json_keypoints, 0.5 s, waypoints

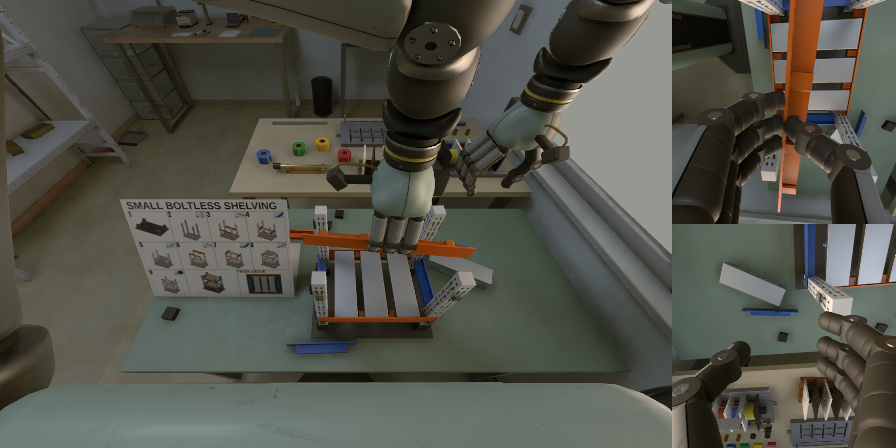R 471 -300 1120, 0 0 -100, 0 100 0, 59, tips 0 -40 145, 23 37 147, 0 37 146, -23 37 146. L 341 -86 1109, -10 0 -99, 99 -12 -10, 0, tips 0 8 144, 23 -7 146, 0 -6 146, -23 -6 146. Base. Head 0 52. Camera 130 -2 1418, 62 0 -79, 0 -100 0
{"right": {"points": [471.5, -300.2, 1239.8, 471.1, -339.3, 1119.7, 471.1, -260.5, 1119.9], "thumb": [0.0, -39.5, 144.9], "index": [23.0, 37.5, 146.6], "middle": [0.0, 37.0, 146.4], "ring": [-23.0, 37.5, 146.5]}, "left": {"points": [353.5, -86.7, 1228.0, 351.0, -87.4, 1107.7, 331.2, -85.0, 1109.7], "thumb": [0.0, 8.0, 144.0], "index": [23.0, -6.7, 146.0], "middle": [0.0, -6.1, 145.8], "ring": [-23.0, -5.5, 146.2]}, "base": [0.0, 0.0, 0.000], "head": [-0.001, 0.901]}

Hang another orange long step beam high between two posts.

{"right": {"points": [471.7, -300.3, 1239.4, 471.2, -339.7, 1119.3, 471.2, -260.4, 1119.6], "thumb": [0.0, -39.1, 144.8], "index": [23.0, 38.1, 146.6], "middle": [0.0, 36.6, 146.4], "ring": [-23.0, 37.8, 146.5]}, "left": {"points": [299.4, -100.8, 1220.0, 294.7, -101.5, 1099.7, 274.9, -100.9, 1102.1], "thumb": [0.0, -23.9, 122.1], "index": [23.0, 12.2, 136.0], "middle": [0.0, 12.5, 136.1], "ring": [-23.0, 13.1, 136.4]}, "base": [0.0, 0.1, 0.000]}
